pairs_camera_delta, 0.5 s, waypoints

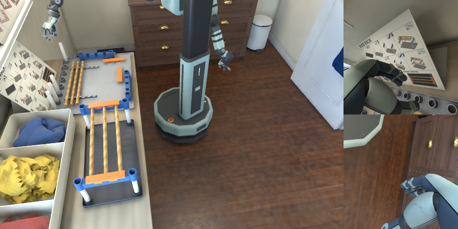R 438 -380 2101, 52 44 74, -65 -35 67, 81, tips 13 -10 103, 18 89 104, 3 90 105, -11 90 102. L -701 -456 1493, -1 68 74, 52 -62 58, 39, tips 13 -14 105, 20 -64 106, 5 -65 105, -8 -34 56. Base. Camera 1854, 0 -67 -74

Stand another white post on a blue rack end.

R: position x=+0 y=+1 z=-2 rotation rx=+0.2 ry=+0.0 rz=+0.0 | L: position x=-1 y=+4 z=-2 rotation rx=+0.2 ry=+0.0 rz=+0.0 grip=-1 thumb thumb_x=+0 thumb_y=+0 thumb_z=+0 index index_x=+0 index_y=+0 index_z=+0 middle middle_x=+0 middle_y=-1 middle_z=+0 ring ring_x=+0 ring_y=+0 ring_z=+0 | base forward=+10 left=-9 turn_left=-1.4
